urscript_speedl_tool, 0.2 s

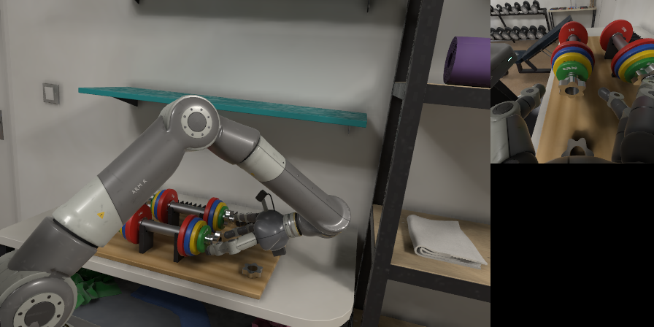R -20 428 866, -87 42 24, 31 9 95, 99, tips 0 -62 175, 30 122 160, 0 60 178, -30 124 157. Base. Camera 522, 2 24 97, 100 -9 0

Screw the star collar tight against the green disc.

speedl(in_tool([0.016, 0.001, 0.000, 0.02, 0.00, -0.16]), a=5)
rq_move(88)
set_thumb([0.000, 0.000, 0.000])
set_index([0.000, 0.009, -0.004])
set_middle([0.000, 0.000, 0.000])
set_ring([0.000, 0.000, 0.000])
set_base([0.000, 0.000, 0.00])
